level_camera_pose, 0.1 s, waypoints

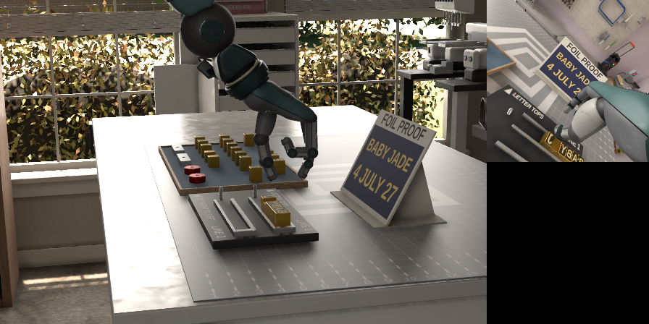R 60 269 1147, 0 100 1, 98 0 18, 17, tips 15 24 124, 16 69 125, 7 44 74. Base. Camera 348, 0 22 98, 100 2 0
R515567537500600501598500518017t500500500i500500500m500500500 B500500500

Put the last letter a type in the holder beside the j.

R515567537500600501598499518016t501500500 B552500500
